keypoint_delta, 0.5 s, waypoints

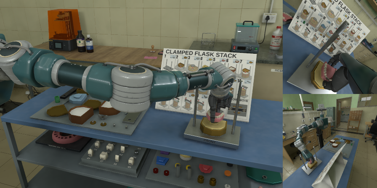R 269 453 794, 0 100 1, 42 -1 91, 50, tips 14 12 124, 24 77 125, 6 77 125, -10 43 56, -22 42 51. Base. Camera 1397, -1 41 91, 100 2 0

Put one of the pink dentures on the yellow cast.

R499518500508500516494499489t501518497i499491499m500491498r500500500l501499501 B500500500
